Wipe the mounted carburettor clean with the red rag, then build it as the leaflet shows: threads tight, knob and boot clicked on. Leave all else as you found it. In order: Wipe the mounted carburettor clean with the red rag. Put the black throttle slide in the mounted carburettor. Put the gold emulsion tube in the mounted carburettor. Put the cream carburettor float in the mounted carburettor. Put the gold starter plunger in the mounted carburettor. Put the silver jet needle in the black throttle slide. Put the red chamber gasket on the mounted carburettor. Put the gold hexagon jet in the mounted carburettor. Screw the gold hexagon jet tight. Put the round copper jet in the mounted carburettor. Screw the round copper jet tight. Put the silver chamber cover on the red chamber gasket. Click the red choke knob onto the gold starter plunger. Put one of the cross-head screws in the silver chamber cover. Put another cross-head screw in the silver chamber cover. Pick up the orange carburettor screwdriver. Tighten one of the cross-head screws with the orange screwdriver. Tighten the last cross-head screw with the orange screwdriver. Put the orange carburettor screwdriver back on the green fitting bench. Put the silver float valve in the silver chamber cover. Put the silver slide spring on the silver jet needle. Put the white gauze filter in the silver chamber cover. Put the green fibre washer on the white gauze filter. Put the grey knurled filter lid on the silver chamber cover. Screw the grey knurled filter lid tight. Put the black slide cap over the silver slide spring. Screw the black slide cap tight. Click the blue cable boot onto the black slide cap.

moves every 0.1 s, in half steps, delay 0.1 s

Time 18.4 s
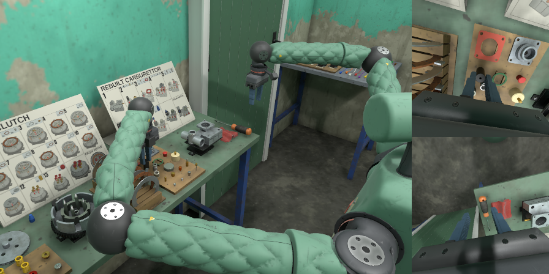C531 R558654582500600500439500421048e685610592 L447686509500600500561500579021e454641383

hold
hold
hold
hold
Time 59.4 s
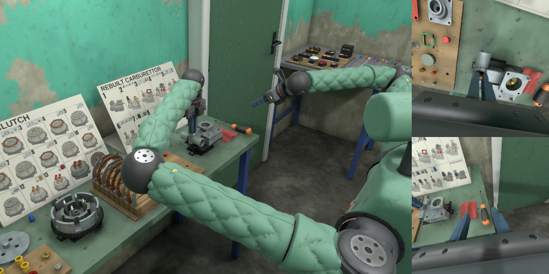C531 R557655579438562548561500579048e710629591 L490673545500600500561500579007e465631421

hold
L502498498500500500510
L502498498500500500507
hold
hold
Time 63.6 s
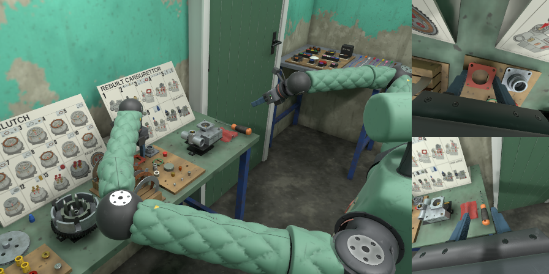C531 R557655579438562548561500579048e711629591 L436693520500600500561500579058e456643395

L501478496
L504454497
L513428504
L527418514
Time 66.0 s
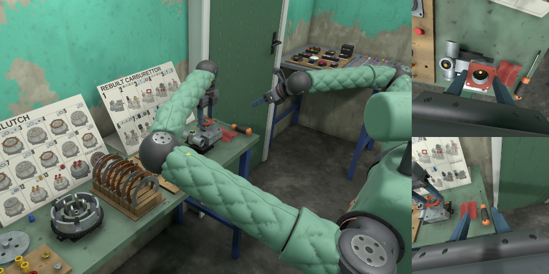C531 R557655579438562548561500579048e710628591 L503669561500600500561500579058e474628438

L501508496
L501510496
L499508496
L502508498
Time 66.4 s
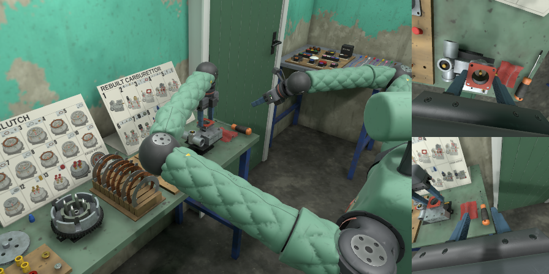C531 R556655579438562548561500579048e710628591 L503672561500600500561500579058e474629438

L502508498
hold
hold
hold
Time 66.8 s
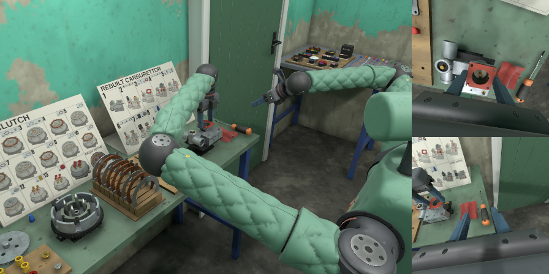C531 R557655579438562548561500579048e710628591 L503673561500600500561500579058e473630438

L501498496500500500510
L501498496500500500507
hold
L500496498
hold
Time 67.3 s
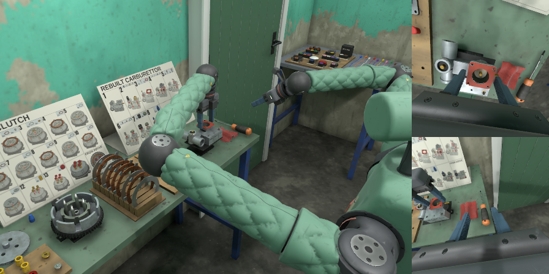C531 R557655579438562548561500579048e710628591 L503673561500600500561500579065e473630438

hold
hold
L501486496
L499472494
L493454483
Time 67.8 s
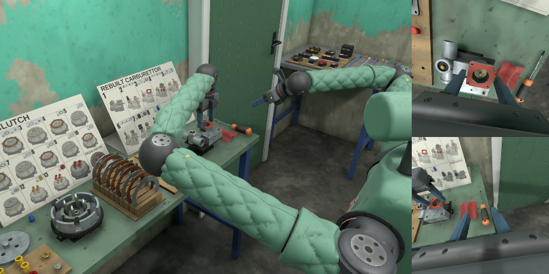C531 R556655579438562548561500579048e710628591 L503672561500600500561500579065e474628438

L486446468500494500500
L479466453500464500500
L473496440500428500460
L464518423500412500500e468502435
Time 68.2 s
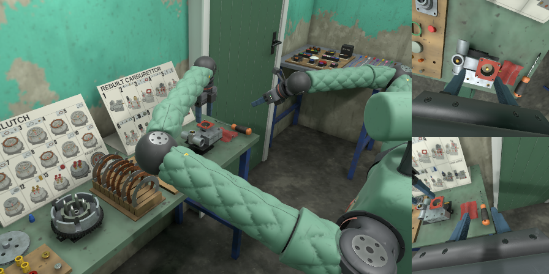C531 R557655579438562548561500579048e710628591 L500664553500600500545500589065e470625429

L455522408500406500500e463502417
L454522402500406500500e465506415
L454524402500406500500e468504412
L454526400500404500500e471504408
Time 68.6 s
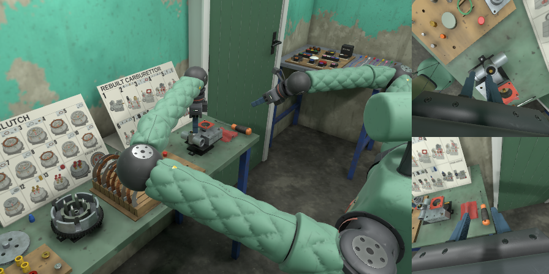C531 R556655579438562548561500579048e710629591 L490670534499600500476500597025e462624407

L457524404500408498500e476508413
L454526402500406498500e480508410
L452524403500406500500
L458522414500410500500
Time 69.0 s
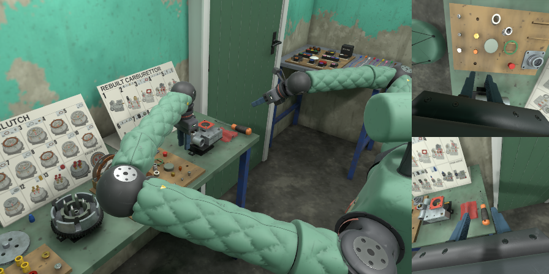C531 R557655579438562548561500579048e710629591 L480676513500600500419500558025e457624385

L467524429500420500500
L479534451498450500500
L489538473
L496528487
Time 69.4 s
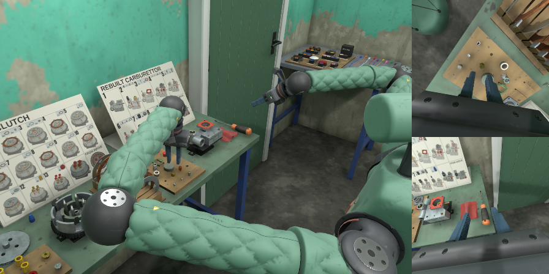C531 R557655579438562548561500579048e711629591 L474683500500600500401500515025e456627375

hold
hold
hold
hold
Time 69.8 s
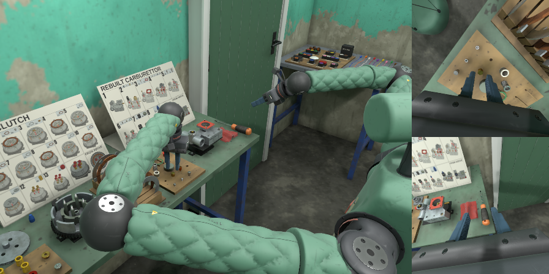C531 R556655579438562548561500579048e710629591 L474685499500600500401500515025e456628374

hold
L500498498
L498498498
hold
hold
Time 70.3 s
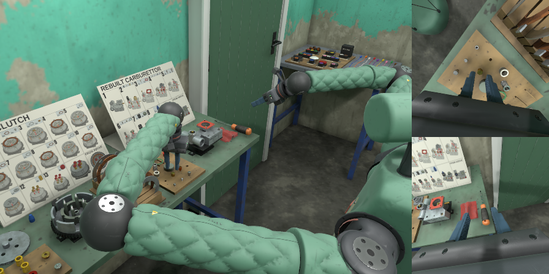C531 R556655579438562548561500579048e710629591 L473685499500600500401500515025e456628374

hold
L502514498502498500500e499504506
L502532498e497514509
L501536496500498500500
L502530498
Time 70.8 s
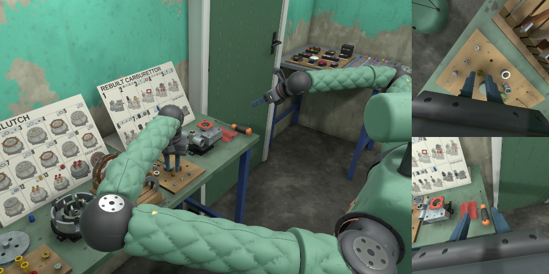C531 R557655579438562548561500579048e710629591 L474690499500600500401500514025e455630374

L502516498
hold
hold
L500496498500500500476
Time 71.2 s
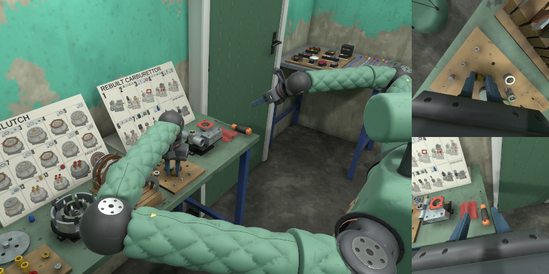C531 R557655579438562548561500579048e711629591 L474693499500600500401500514025e455631374

L500498498
hold
hold
hold
